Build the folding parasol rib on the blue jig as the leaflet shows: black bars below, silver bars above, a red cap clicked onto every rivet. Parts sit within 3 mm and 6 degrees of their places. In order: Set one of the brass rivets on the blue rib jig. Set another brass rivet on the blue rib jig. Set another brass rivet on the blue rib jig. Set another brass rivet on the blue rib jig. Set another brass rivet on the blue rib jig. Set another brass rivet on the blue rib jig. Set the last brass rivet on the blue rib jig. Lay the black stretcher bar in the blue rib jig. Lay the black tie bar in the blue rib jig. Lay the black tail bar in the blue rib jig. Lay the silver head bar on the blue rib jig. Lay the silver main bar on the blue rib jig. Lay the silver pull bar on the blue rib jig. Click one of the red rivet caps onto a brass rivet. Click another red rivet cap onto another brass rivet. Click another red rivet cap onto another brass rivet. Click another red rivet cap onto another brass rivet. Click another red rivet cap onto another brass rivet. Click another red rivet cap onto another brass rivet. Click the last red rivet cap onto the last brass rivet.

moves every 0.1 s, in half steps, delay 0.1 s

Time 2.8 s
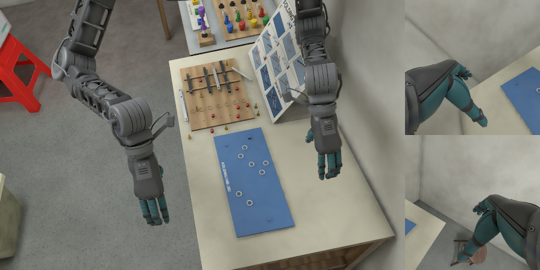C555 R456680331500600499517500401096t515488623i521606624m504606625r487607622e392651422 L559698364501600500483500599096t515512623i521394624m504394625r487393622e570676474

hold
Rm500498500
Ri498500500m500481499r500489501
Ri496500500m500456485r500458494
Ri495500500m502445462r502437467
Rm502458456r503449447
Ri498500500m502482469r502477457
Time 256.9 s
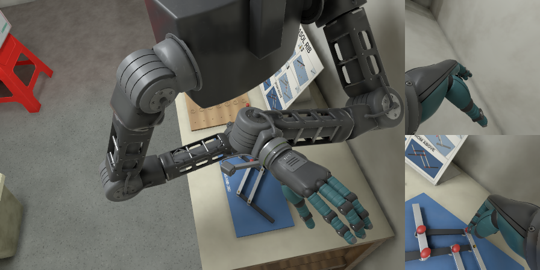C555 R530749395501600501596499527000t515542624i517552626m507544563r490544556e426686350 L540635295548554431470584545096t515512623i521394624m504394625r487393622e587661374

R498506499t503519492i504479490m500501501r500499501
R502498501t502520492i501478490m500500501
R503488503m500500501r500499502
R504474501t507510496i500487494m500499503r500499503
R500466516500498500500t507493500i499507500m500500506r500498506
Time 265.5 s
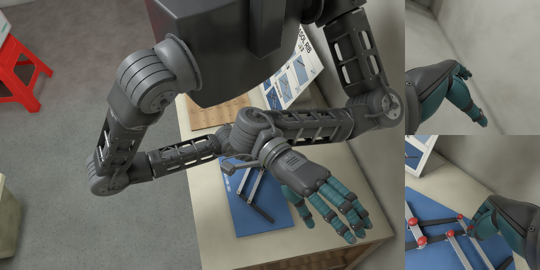C555 R525748386501600498600499507001t513536624i516561625m506544566r490541559e418682352 L540635295548554431470584545096t515512623i521394624m504394625r487393622e587661374

R502510501t502506499
R500512500
R500510500
R500506500
R500504500
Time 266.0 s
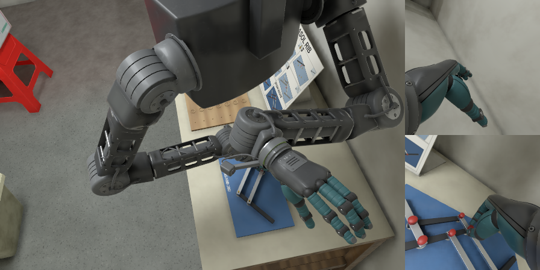C555 R525750386501600498600499507001t514536625i516561625m506544566r490541559e419682352 L540635295548554431470584545096t515512623i521394624m504394625r487393622e587661374

Re501498493
hold
R500500500
hold
hold
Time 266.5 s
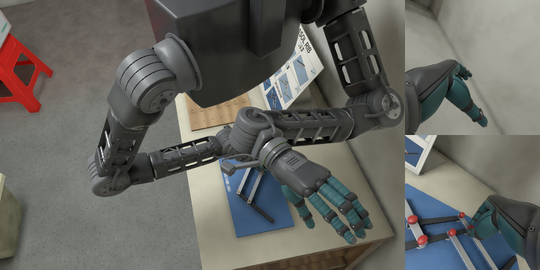C555 R525750386501600498600499506001t514536625i516561625m506544566r490541559e419682351 L540635295548554431470584545096t515512623i521394624m504394625r487393622e587661374

hold
R500500503
hold
hold
hold
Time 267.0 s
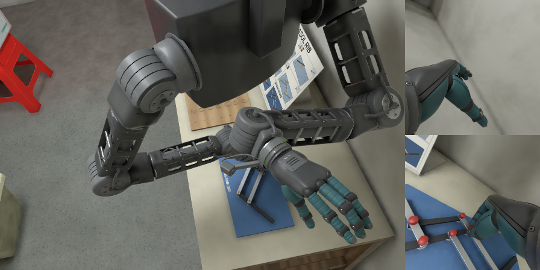C555 R525750387501600498600499507001t514536625i516561625m506544566r490541559e419682352 L540635295548554431470584545096t515512623i521394624m504394625r487393622e587661374

Rt501503499i500498499
Rt499500500i500499500
Rt500498500i500502500
Rt500497500i500502500
Ri500502500
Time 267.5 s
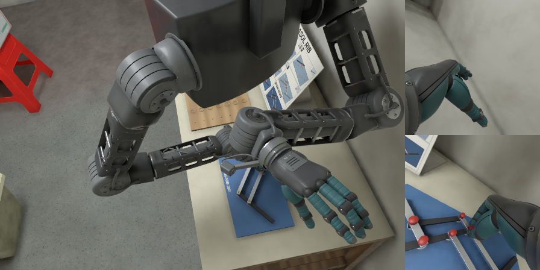C555 R525750387501600498600499507003t513535625i516562625m506544566r490541559e419682352 L540635295548554431470584545096t515512623i521394624m504394625r487393622e587661374

Rt501497500m500500501r500500501
R500494500t501497500i500499500m500499503r500499504
R500486500m500499505r500499505
R500482500t501506500i500497501m500500507r500499506
R498484499503500503500t501506500i500497501
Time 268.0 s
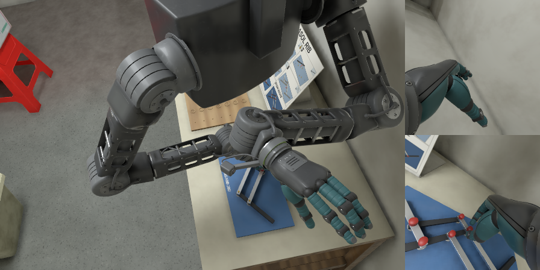C555 R525749387501600498600499507007t514531625i516563625m506543570r490540563e419682352 L540635295548554431470584545096t515512623i521394624m504394625r487393622e587661374

R500488500t500506500i500495500
R501494498502500501500t500505500i501493500
Rt500505500i501493500
Rt500505500i501494500
Rt500504499i500495499
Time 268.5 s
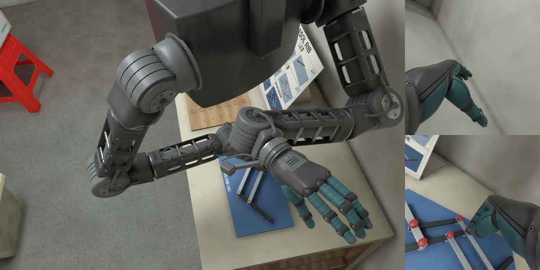C555 R525746387500600500600500507000t515540625i516555626m506544574r490540566e419682351 L540635295548554431470584545096t515512623i521394624m504394625r487393622e587661374

Rt500508497i501491497m500500498r500500499
Rt501513495i502487495m500500497r500500497
R502502501t501506498i501495498m500500497
R504506498t501505499m500500497r500500497
R504506498i501496499m500500497r500500497
R503506497m500500497r500501498
